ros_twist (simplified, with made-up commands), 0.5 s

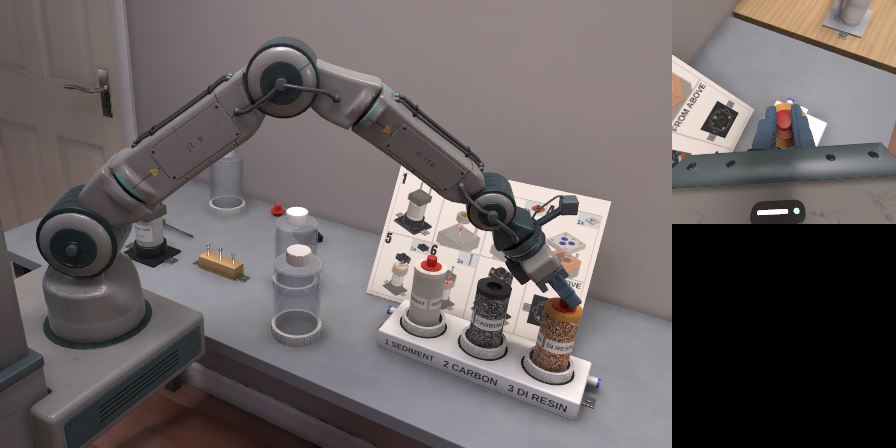R 445 -653 988, 36 -61 -71, -86 -51 0, 16. Base. Camera -473 -710 1497, 79 42 -44, 50 -87 6

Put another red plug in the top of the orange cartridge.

twist: {linear: {x: 0.000, y: -0.001, z: 0.025}, angular: {x: 0.00, y: 0.00, z: 0.00}}
gripper: {position: 0.000}
cmd_vel: {linear: {x: 0.000, y: 0.000}, angular: {z: 0.000}}
